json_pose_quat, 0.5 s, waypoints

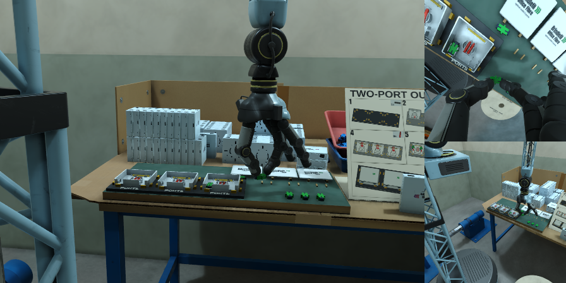R 569 -111 90, 1 0 -100, 82 -57 1, 11, tips 0 -15 176, 30 113 167, 0 19 179, -30 112 167. Base. Camera -257 -421 339, 86 46 -21, 47 -88 1
{"arm": {"position": [0.569, -0.111, 0.090], "rotation": [0.004, 0.886, 0.464, 0.003], "gripper": 0.011, "thumb": [0.000, -0.015, 0.176], "index": [0.030, 0.113, 0.167], "middle": [0.000, 0.019, 0.179], "ring": [-0.030, 0.112, 0.167]}, "base": [0.000, 0.000, 0.000]}

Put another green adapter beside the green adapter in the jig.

{"arm": {"position": [0.563, -0.087, 0.089], "rotation": [-0.030, 0.786, 0.617, 0.015], "gripper": 0.000, "thumb": [0.000, -0.012, 0.175], "index": [0.030, 0.112, 0.166], "middle": [0.000, 0.014, 0.177]}, "base": [0.001, 0.000, 0.001]}
